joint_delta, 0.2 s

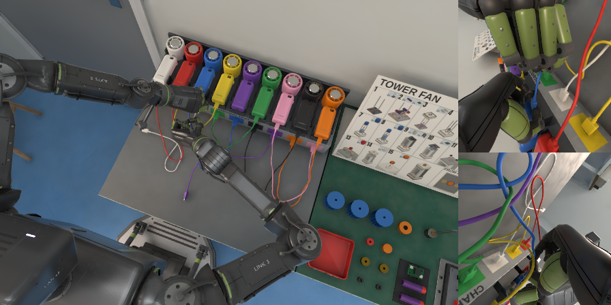R joints 60 45 -74 116 -124 30 94, 507 -21 93, 89 37 -25, -44 81 -39, 0, tips 18 36 106, 19 50 107, 6 45 63, -10 41 56, -22 42 51. L joints 115 14 -136 93 32 -8 29, 586 -21 94, 72 -1 -69, 10 99 9, 5, tips 19 -34 106, 18 -61 108, 7 -45 62, -11 -43 56, -22 -41 51. Torso joints 344. Base. Camera 174 -274 951, 30 10 -95, 34 -94 1

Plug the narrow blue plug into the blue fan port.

Rt501508496i502493495m500500500r500501500l501499500 L500500500501500500500501t500501501i500499500m500500500r500500500l501500501 B500500500
